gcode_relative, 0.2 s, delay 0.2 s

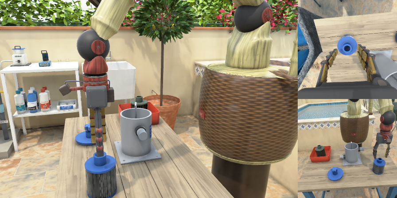R 600 220 965, 1 0 -100, 9 -100 0, 72. Camera 549 844 1291, -14 -94 -30, -99 15 0

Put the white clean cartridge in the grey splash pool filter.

G91 G1 X1.0 Y0.7 Z-20.1
